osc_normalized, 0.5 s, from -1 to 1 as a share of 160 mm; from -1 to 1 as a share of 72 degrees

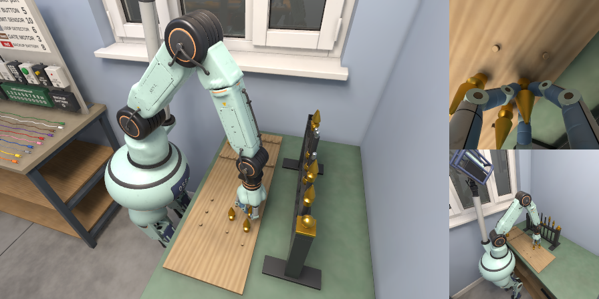R 383 -67 45, 0 0 -100, 100 4 0, 12, tips 0 -13 146, 13 7 146, -12 7 147. Base. Camera 488 -555 787, -27 70 -67, 95 32 -5

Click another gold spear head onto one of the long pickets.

[0.016, 0.013, 0.141, 0.001, 0.007, 0.000, 1.00, 0.000, 0.000, 0.000, 0.000, 0.000, 0.000, 0.000, 0.000, 0.000, 0.000, 0.000, 0.000]
